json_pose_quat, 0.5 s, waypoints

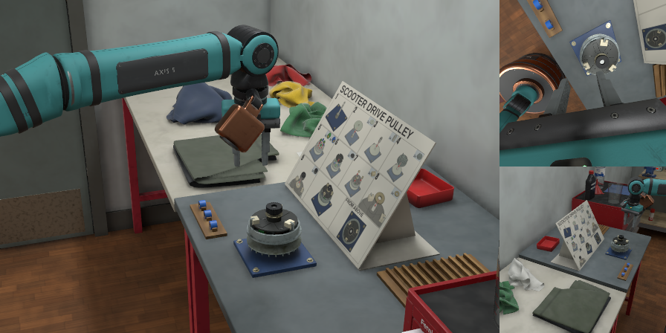R 716 -34 223, 0 1 -100, 85 -52 0, 45. Base. Camera -27 -1053 786, 53 74 -42, 81 -59 -1
{"arm": {"position": [0.716, -0.034, 0.223], "rotation": [0.003, -0.872, -0.490, -0.001], "gripper": 0.045}, "base": [0.000, 0.000, 0.000]}

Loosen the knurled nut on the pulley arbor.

{"arm": {"position": [0.740, -0.072, 0.173], "rotation": [-0.001, -0.912, -0.409, 0.000]}}
